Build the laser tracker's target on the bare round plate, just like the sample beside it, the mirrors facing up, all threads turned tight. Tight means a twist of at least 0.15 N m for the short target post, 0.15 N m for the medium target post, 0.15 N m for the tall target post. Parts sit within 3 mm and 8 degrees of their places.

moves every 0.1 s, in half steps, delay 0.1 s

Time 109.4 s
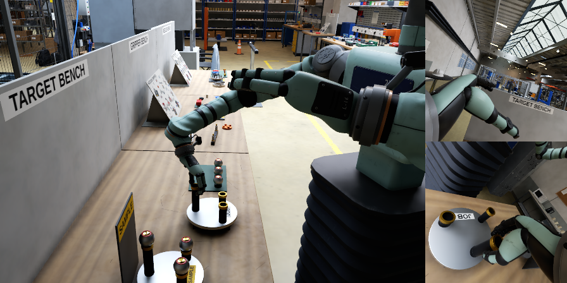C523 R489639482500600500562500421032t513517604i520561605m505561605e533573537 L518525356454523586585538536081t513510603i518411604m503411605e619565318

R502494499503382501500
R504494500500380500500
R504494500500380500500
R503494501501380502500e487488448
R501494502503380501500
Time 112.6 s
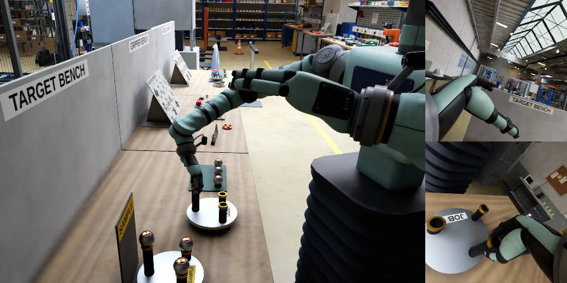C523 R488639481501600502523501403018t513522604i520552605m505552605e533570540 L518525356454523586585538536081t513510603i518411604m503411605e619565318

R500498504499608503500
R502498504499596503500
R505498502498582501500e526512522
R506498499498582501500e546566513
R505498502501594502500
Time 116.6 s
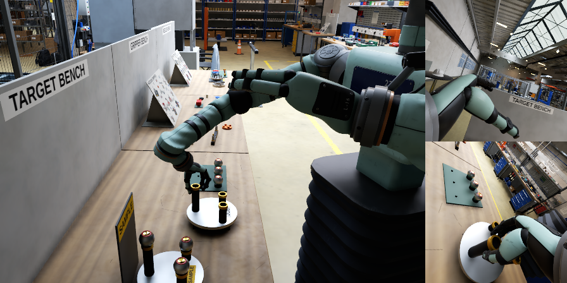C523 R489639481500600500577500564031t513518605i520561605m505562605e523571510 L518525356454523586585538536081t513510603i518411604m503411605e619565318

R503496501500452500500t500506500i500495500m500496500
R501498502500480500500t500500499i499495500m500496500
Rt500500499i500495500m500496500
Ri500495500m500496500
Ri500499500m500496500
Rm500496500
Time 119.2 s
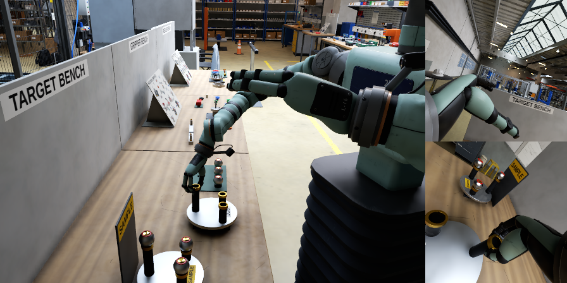C523 R488639481502600500421502438018t512522604i520552605m505552604e545572554 L518525356454523586585537536081t513510603i518411604m503411605e619565318

R504496503502614504500
R504498503504618503500
R503496501504618503500m500495498
R503496501504618503500
R501496502504616503500
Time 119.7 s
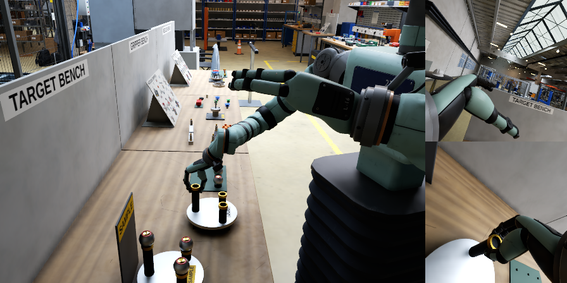C523 R488639482501600498410502543018t512522604i520552606m505552604e552595538 L518525356454523586585538536081t513510603i518411604m503411605e619565318

R501494502504610500500t502510498i499494498m500497499e531562332
R504496503504588500500t501503500i500499500m500499500
R504496500504552500500t501500500i500502500m500501500
R503496501504498500500t501499500i500502500m500502500
R502496503503450501500t501498500i500502500m500502500e502498561
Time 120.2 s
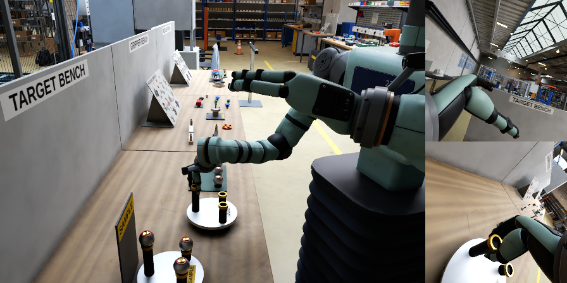C523 R488639481500600499464501593020t511520604i521553606m505553605e558609502 L518525355454523586585537536081t513510603i518411604m503411605e619565318

R500496504501414502500t501497500i500502500m500502500
R499496503500392500500t501495500i500508500m500506500
R502498503499382498500m500506500
R504498503499380498500t500499500m501505500
R503496501499380498500t500501500
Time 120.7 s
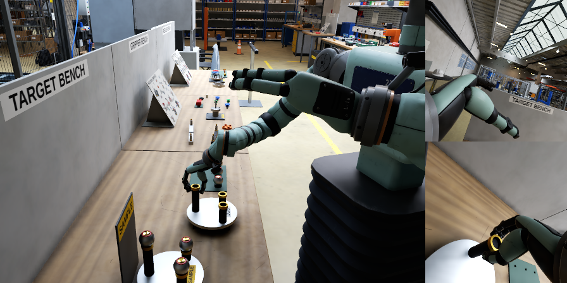C523 R488639481500600501404500528032t513515604i521561606m504560605e554600533 L518525356454523586585538536081t513510603i518411604m503411605e619565318

R502496499497382499500e479404590
R502496499496380497500i499500500m500501500
R503494501496384497500
R501492502496396500500
R497492504498404501500e466458492
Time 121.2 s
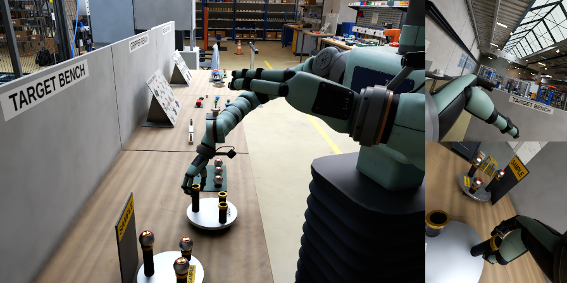C523 R489640481501600501432502426033t513517604i520562606m505562605e547575553 L518525356454523586585538536081t513510603i518411604m503411605e619565318

R497494504498398501500
R502494499497388499500
R504492495497382499500
R503494496497380499500
R503496496499380498500
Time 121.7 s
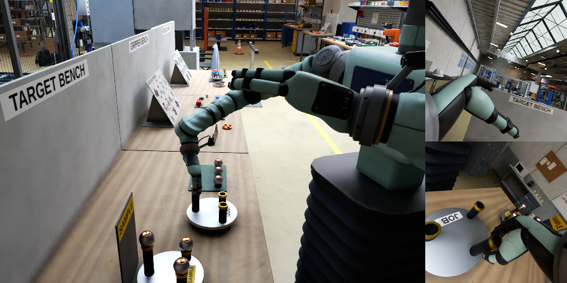C523 R488639482500600501527501404033t513517604i520562606m505562605e537573545 L518525356454523586585538536081t513510603i518411604m503411605e619565318

R504494495500380500500
R503494498500380500500
R504496500502380499500
R504496500503380501500
R504494503501380502500e484488434
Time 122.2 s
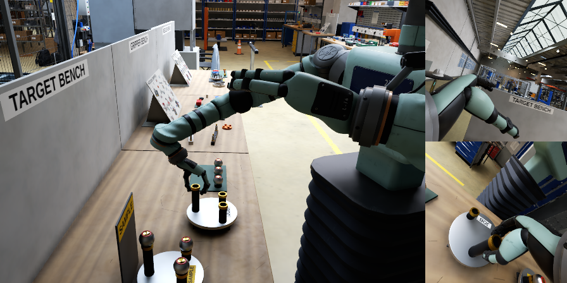C523 R489639481500600499599499483033t513517604i520562606m505562605e525572518 L518525356454523586585538536081t513510603i518411604m503411605e619565318

R502494503501380502500
R502496503503382501500t500501500i500498500m500499500
R501496502503398501500t500505500i500494500m500496500
R501498502503422501500
R501498502500454500500t500505500i500494500m500496500
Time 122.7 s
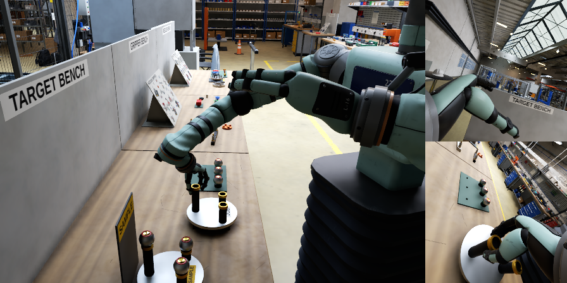C523 R489639481500600500565500576028t513519604i520559606m505560605e524572510 L518525356454523586585538536081t513510603i518411604m503411605e619565318

Rt500499500i500494500m500496500
Ri500494500m500496500
Ri500494500m500496501
Ri500499499m500496500
Rm500495500
R502496499500506500500m500494500
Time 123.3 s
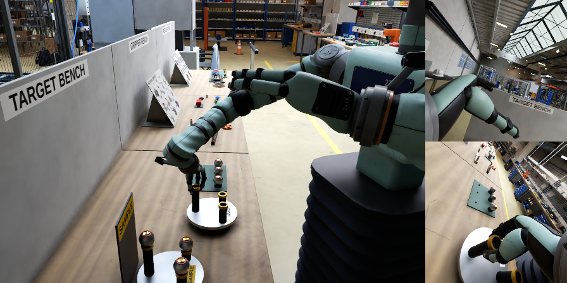C523 R489639482500600500555500584022t513518605i520552606m505554606e524573511 L518525356454523586585538536081t513510603i518411604m503411605e619565318

R502496499500526500500t500507499i500494499m500497499
R503498501500552500500t501518495i499489497m500492496
R502498499500582500500t503529490i498484495m499487492
R502496499500600500500t504529489i497485494
R502496499500606500500t505530488i496484493m499485492
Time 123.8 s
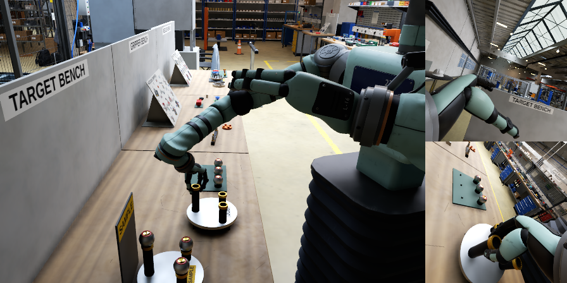C523 R489639481500600500582500557018t512521604i521551605m505552605e523571508 L518525356454523586585538536081t513510603i518411604m503411605e619565318

R503496501500606500500
R503496501499606503500i496483493
R502496499499608503500t504526490i497484494m500487494
R502496499498608501500t504529488i497483493m500486493
R501496502498606501500e533502593
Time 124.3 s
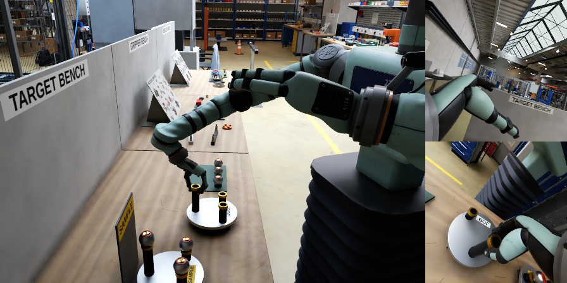C523 R489639481500600501591500459017t513522604i521551605m505551605e526572521 L518525356454523586585538536081t513510603i518411604m503411605e619565318

R501496502500606500500i496483493
R501496502501608502500
R501498502499606503500
R501498502499604503500
R502498504501596502500
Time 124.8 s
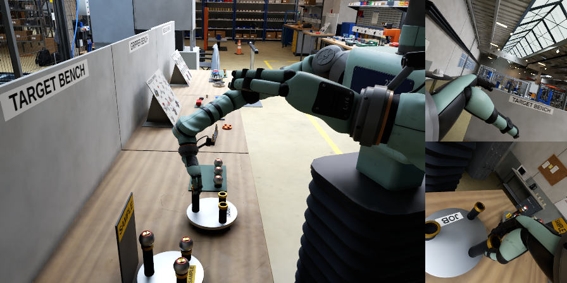C523 R488639481501600501511500401017t512522604i522551605m507552605e537571545 L518525356454523586585538536081t513510603i518411604m503411605e619565318

R502498504501588502500
R503498501500584500500t507529488e522500522
R504498500500584500500e541552512
R504498500501590502500
R504498503502600503500
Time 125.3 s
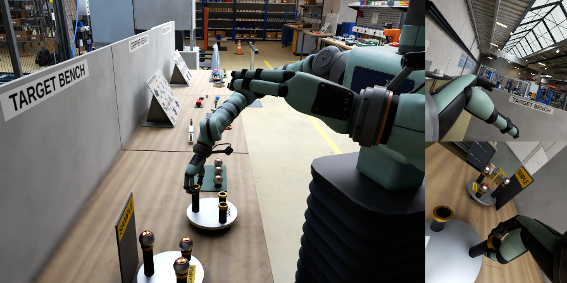C523 R488639481502600500431501428017t511522604i522550605m507552605e545572554 L518525356454523586585537536081t513510603i518411604m503411605e619565318

R503496501502608503500
R503496501503608501500
R503496501503600501500
R503496501503578501500t506530487i495482492
R503496501503562501500
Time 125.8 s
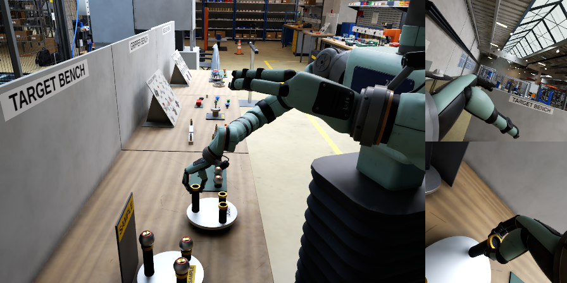C523 R488639481501600499401501517017t513522604i522551605m507552605e552593541 L518525356454523586585538536081t513510603i518411604m503411605e619565318

R503496501503556501500
R503496501503554501500t509530487m497485493
R501496502502554499500
R501496502502554499500t512530487e508526420
R501494502502554499500
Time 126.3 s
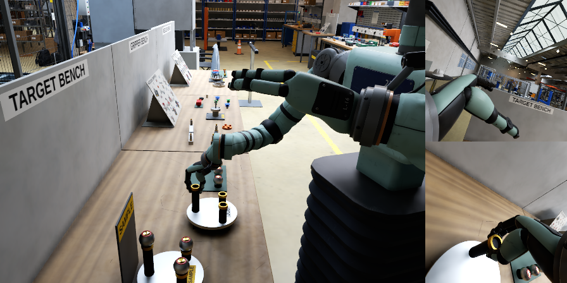C523 R488639481500600499422500562016t508522604i523549605m507552605e555605522 L518525356454523586585538536081t513510603i518411604m503411605e619565318

R501494502502556499500t515530487
R502494503502556499500e513514399
R504496503502546499500
R504496503502524499500t515530486i494484492
R505494504502508499500
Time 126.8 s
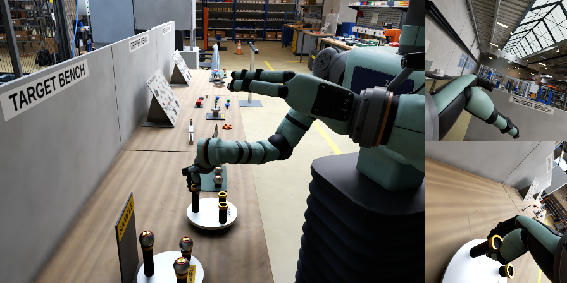C523 R488639481500600499462501593015t509523604i523548605m506553606e558609500 L518526355454523586585537536081t513510603i518411604m503411605e619565318

R507494505t504525489m499482491
R511494503t491517493i496491496m499485493
Rt494506498i498495498m499492496
Rt498498501i500499500m499499500
Rt500496501i501501500m499501500
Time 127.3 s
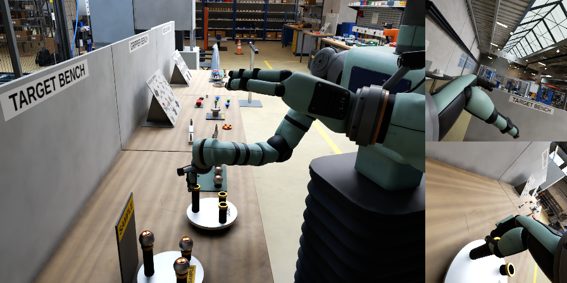C523 R487639482500600500469500595000t526538598i521544604m506551605e558608498 L517525356454523586585537536081t513510603i518411604m503411605e619565318

Rt499495501i500501499m500502500
Rt498495501i500501499
Rt497495501i500501499m500502499
Rt494487504i501510500m499507500
Rt487481505i499515501m499509500
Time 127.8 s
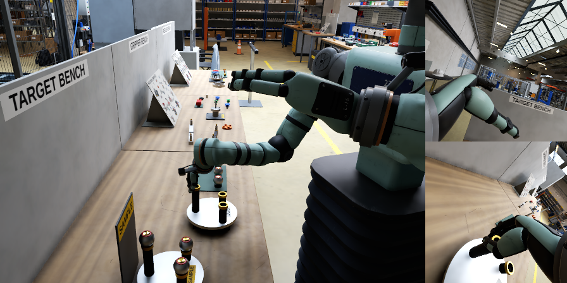C523 R488639481500600500469500595007t529533599i523549604m506555605e558609498 L518525356454523586585538536081t513510603i518411604m503411605e619565318

Rt485478505i496517501m500507500
Rt485481502i497508501m500503500
Rt492496501i498501501
Rt497504500i499498500m500499500
R499498503500494500500t501507500
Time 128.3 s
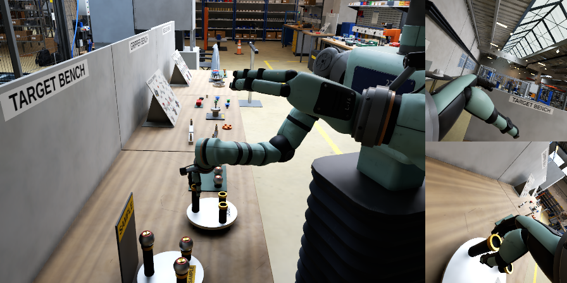C523 R488639481500600500469500595043t512509604i521564605m505563605e558609498 L518525356454523586585538536081t513510603i518411604m503411605e619565318

R501496502500476500500t501505500
R502496503498454501500
R502496503498432501500e490488606
R504496503500418500500
R506496503499412498500e479456628
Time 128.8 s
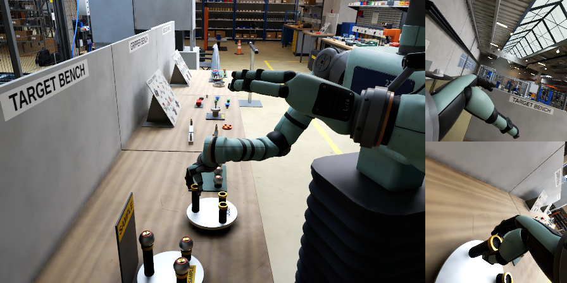C523 R488639481500600500440499580034t513516605i520563605m505563605e558608512 L518525355454522586585538536081t513510603i518411604m503411605e619565318

R506498503497418499500t500504500i500496500m500496500
R505498502497436499500t500505500m500495500
R503496501497456499500i500496500m500495500
Rt500505500i500496500m500495500
R502496499499494498500t500505500i500496500m500495500
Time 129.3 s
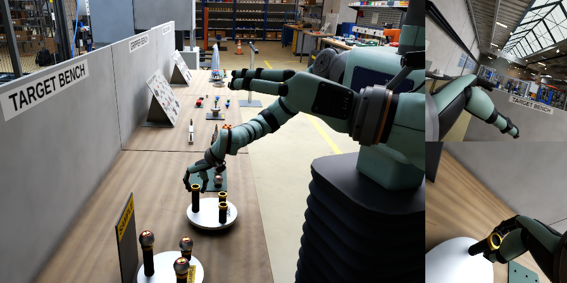C523 R489639482500600501403499526027t513520605i520559605m505558605e554597537 L518525356454523586585538536081t513510603i518411604m503411605e619565318

Rt500505500i500498500m500495500
R503496501t500504500i500501500m500500499
Rt500503499i500498500m500498499
Rt501513496i499493498m500493497
R503496501498504501500t502523491i498486496m499486495
R503496501498514501500t503529487i498483495m499483493e498506488
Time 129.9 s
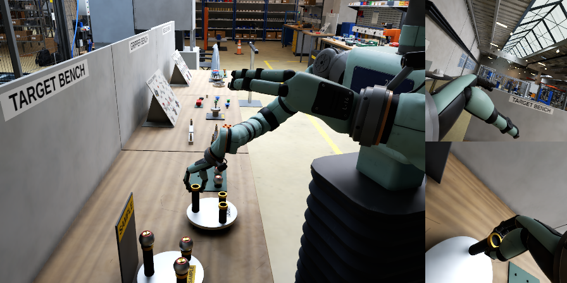C523 R489639481500600500403500524020t513525604i520558605m505556605e554597538 L518525356454523586585538536081t513510603i518411604m503411605e619565318

R502496499500524500500t502523490i498486496m499487494
R502496499500538500500t503521492i498487497m500488495
R504496500500548500500t505524490i498487496m500486494
R504496500502550499500t507527488i498485495m500485494
R502496499502552499500t508528487i497484494m500484492
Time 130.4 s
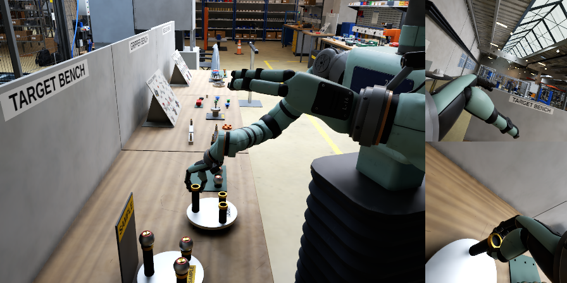C523 R489639481500600499413500550017t509526604i521556605m505555605e555602529 L518525356454523586585538536081t513510603i518411604m503411605e619565318

R502494499500552500500t509528487m500485493e507524421
R503494498500552500500
R503494496500552500500
R502494495500544500500t513527488
R502494495502524499500
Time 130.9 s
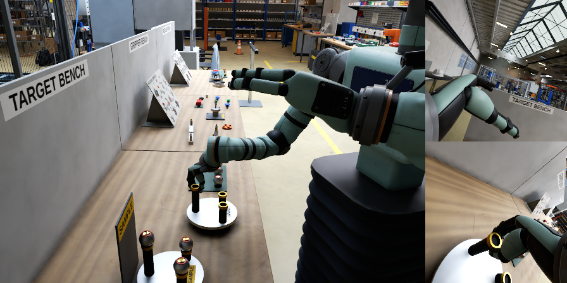C523 R489639481500600500442500582014t506528603i520555605m506553605e559609509 L518525356454523586585538536081t513510603i518411604m503411605e619565318

Rt515525488i497484494
R497494495499502498500
Rt516524488i497482493
hold
Rt511515495i499489497m499492497
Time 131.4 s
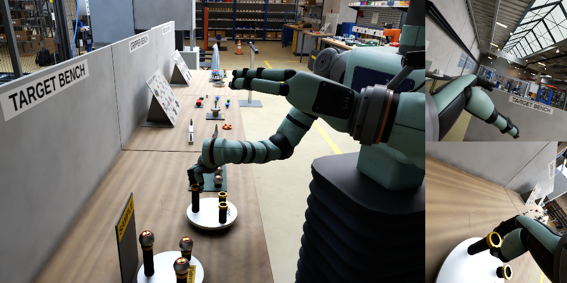C523 R490639481500600501455499590011t506530602i520556605m506552604e559609504 L518525356454523586585538536081t513510603i518411604m503411605e619565318

R497492495t502503500i500498500m500499500
Rt500499500i500501500m500501500
Rt500499500i499501500m500502500
Rt501499499i499501499m500502499
Rt501498500i499502500m500502500
R500496500t504490501i500507500m501507500
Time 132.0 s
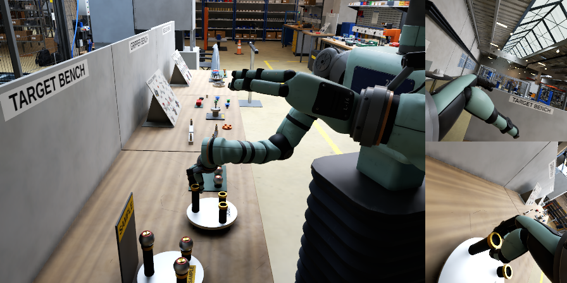C523 R489639481500600500456500590018t504527602i520560605m506556605e559609503 L518525356454523586585538536081t513510603i518411604m503411605e619565318

Rt507488502i500508500m500507500
Rt507489502i501505500m500507500
Rt505495501i501500500m499503500
R502488504t502496500i500501500m500503500
R502468504t501493500i500505500m500507500e498498492
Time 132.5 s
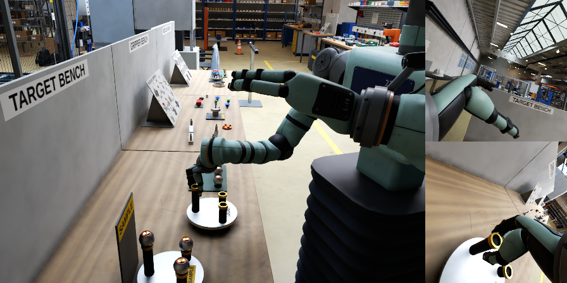C523 R489638480501600500456500590037t512515604i520566605m505564605e559609503 L518525355454523586585538536081t513510603i518411604m503411605e619565318

R505452509499500503500i500505500e500500488
R510450522497502504500
R520460544497506506500i500501500
R533476576494510517500
R544492599489514526500e569524583
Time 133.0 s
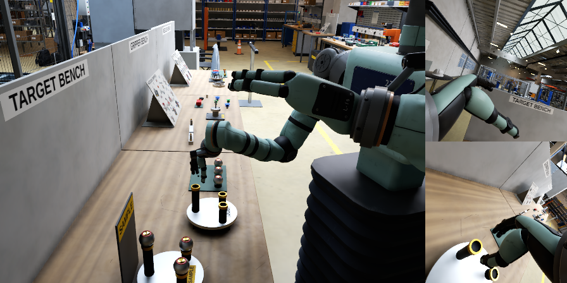C523 R492628487495600497458500591049t512509604i520570605m506571605e562611502 L518525355454522586585537536081t513510603i518411604m503411605e619565318

R547504609488516532500e585520592
R548510611489518534500e589506604
R547512609489518534500e590488617
R545516606492518534500e593470618
R545520603492518534500e602464594
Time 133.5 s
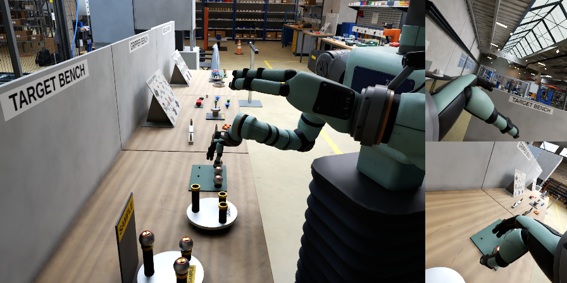C523 R503630517463593490473500596050t513509604i520570605m506571605e585613530 L518525356454523586585538536081t513510603i518411604m503411605e619565318

R545522603492518534500e612466562
R545524603494518535500e613470536
R545526603495518537500e609478504
R545528603495518537500e599484482
R542530600499518535500e582494462
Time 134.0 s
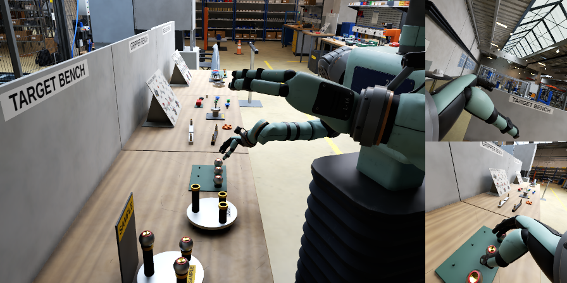C523 R514636545434574493490501599050t513509604i520570605m506571605e615605545 L518525356454523586585538536081t513510603i518411604m503411605e619566318

R538536598501518534500e560506444
R534538586499514528500e538514440
R523532563500510516500e515514453
R511524537e499514469
R502514517501502502500e496508484
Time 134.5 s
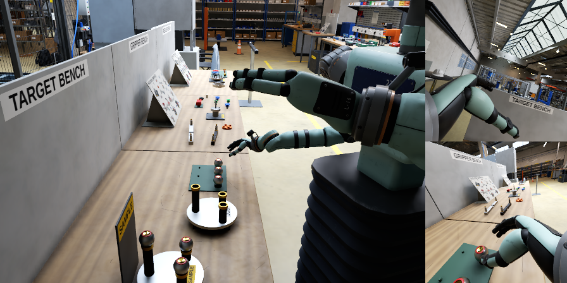C523 R522644568418557501501500600050t513508604i520570605m506571605e629605534 L518525356454523586585538536081t513510603i518411604m503411605e619565318

hold
R500498500
hold
hold
hold
R497500499
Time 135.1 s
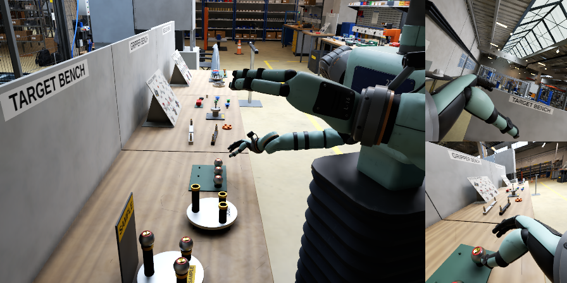C523 R523646569418557502502500600050t513508604i520570605m506571605e629606532 L518525356454523586585538536081t513510603i518411604m503411605e619565318

hold
hold
hold
R486520503
R469542506
R457546505
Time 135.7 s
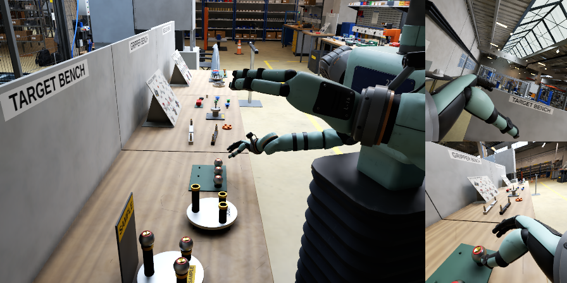C523 R522646569418557502502500600050t513508604i520570605m506571605e627607531 L518525356454523586585538536081t513510603i518411604m503411605e619565318

R454542503t500503500i500497500m500497500e448520497
R462532501t500506500i500495500m500495500e456514499
R475518500e470508499
R489506501t500505500i500495500m500495500
Rt500504500i500495500m500495500
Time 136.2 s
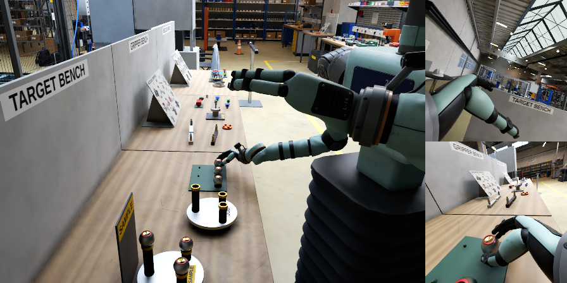C523 R510658570418557502502500600042t513513604i520566605m506567605e614612530 L518525356454523586585538536081t513510603i518411604m503411605e619565318

Rt500499500i500495500m500495500
Ri500494500m500495500
Ri500494500m500495500
Ri500499500m500497500
Rt500506499i499498499m500498499
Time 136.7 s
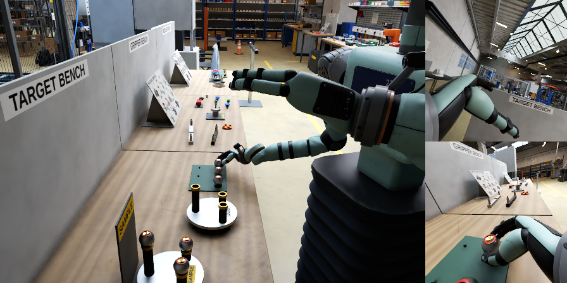C523 R510658570418557502502500600036t513513605i520561606m506561605e614612530 L518525356454523586585538536081t513510603i518411604m503411605e619565318

Rt501512498i499496498m500496498
Rt501515498i499493499m500494498
Ri499493499
Ri499492499m499493498
hold
